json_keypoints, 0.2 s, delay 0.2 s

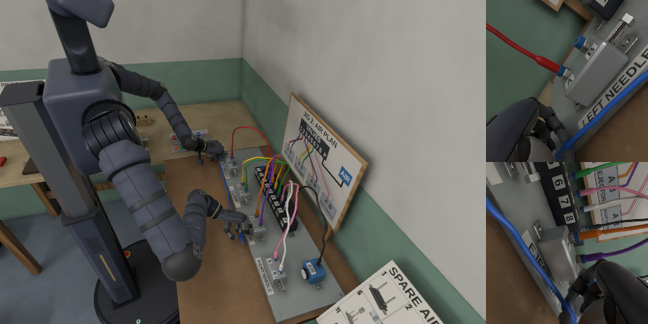R 379 -339 33, 7 -62 -78, 96 -17 22, 1, tips 18 34 106, 19 56 108, 6 44 63, -10 42 56, -22 42 51. L 495 158 10, 26 30 -92, -96 17 -22, 1, tips 17 -35 106, 18 -57 108, 7 -44 68, -10 -41 60, -22 -40 55. Base. Camera 97 -815 843, 38 68 -63, 89 -46 4
{"right": {"points": [371.4, -264.3, 126.5, 369.0, -337.1, 30.5, 389.6, -340.8, 35.2], "thumb": [18.2, 34.0, 106.5], "index": [18.8, 56.4, 107.8], "middle": [6.4, 44.5, 63.3], "ring": [-10.0, 42.1, 56.2], "little": [-22.0, 42.0, 51.1]}, "left": {"points": [463.1, 121.3, 120.0, 484.6, 159.4, 7.8, 504.9, 155.7, 12.4], "thumb": [17.1, -34.5, 105.6], "index": [18.4, -57.0, 107.9], "middle": [6.7, -44.1, 67.7], "ring": [-10.4, -41.4, 60.1], "little": [-21.6, -40.1, 54.8]}, "base": [0.0, 0.0, 0.000]}

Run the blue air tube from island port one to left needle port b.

{"right": {"points": [371.6, -264.6, 126.5, 369.8, -337.4, 30.6, 389.0, -340.9, 35.0], "thumb": [18.3, 38.0, 104.5], "index": [19.2, 52.3, 105.8], "middle": [6.4, 44.1, 63.4], "ring": [-10.0, 42.2, 56.2], "little": [-21.6, 42.0, 51.0]}, "left": {"points": [463.4, 115.0, 114.3, 486.2, 159.9, 4.9, 505.4, 156.4, 9.3], "thumb": [16.5, -35.2, 105.1], "index": [18.7, -54.0, 106.8], "middle": [6.6, -44.2, 67.9], "ring": [-10.5, -41.4, 60.2], "little": [-21.2, -40.1, 54.8]}}
